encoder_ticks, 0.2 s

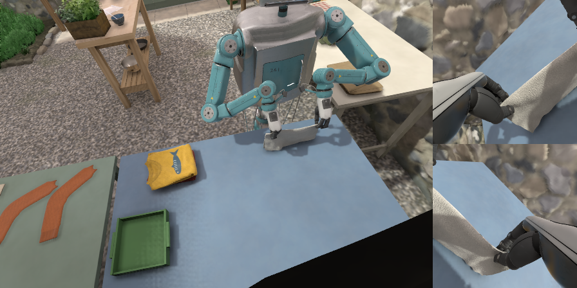R joints 35 31 -52 138 15 -112 65, 372 -131 134, -7 0 -100, 100 -7 -7, 1, tips 15 32 125, 21 48 125, 7 49 126. L joints 57 33 -74 134 27 -102 79, 377 88 135, -6 0 -100, -99 8 6, 1, tips 17 -41 123, 21 -58 125, 4 -57 125. Torso joints 336. Base. Camera 948 -444 938, -60 4 -80, 23 97 -12
2445,2398,1459,3615,2217,778,2788,1,15,32,125,21,48,125,7,49,126,2694,2425,1205,3569,2355,888,2944,1,17,-41,123,21,-58,125,4,-57,125,336,0,0,2048

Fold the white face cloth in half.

2469,2382,1491,3561,2272,780,2763,0,18,60,115,19,32,118,5,39,120,2709,2415,1235,3516,2415,905,2913,0,18,-58,115,20,-43,119,5,-48,121,336,0,0,2048
